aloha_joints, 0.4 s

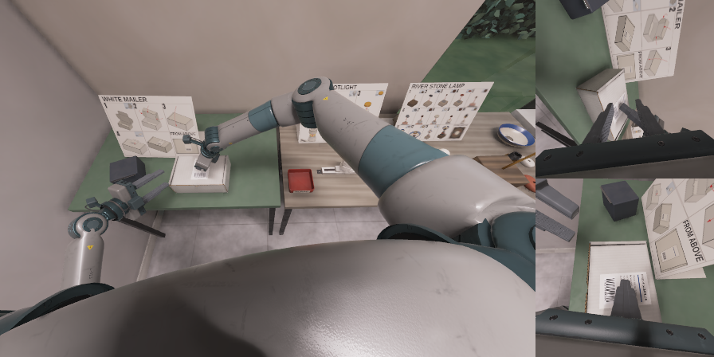R joints 76 -1 -115 76 -113 32 24, 607 218 99, 20 49 -85, 93 -37 1, 0. L joints -17 30 14 117 -111 49 61, 527 340 166, 76 -48 -44, 46 -8 88, 50. Torso joints 858. Base. Camera 118 -10 785, 48 -9 -87, -18 -98 0
[-0.291, 0.515, 0.241, 2.045, -1.941, 0.854, 1.058, 0.39, 1.326, -0.019, -2.008, 1.327, -1.979, 0.566, 0.417, 0.00, 0.858, 0.000, 0.000, 0.000]

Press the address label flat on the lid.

[-0.292, 0.515, 0.242, 2.046, -1.941, 0.854, 1.059, 0.39, 1.346, -0.008, -1.995, 1.385, -2.007, 0.599, 0.466, 0.00, 0.858, 0.000, 0.000, 0.000]
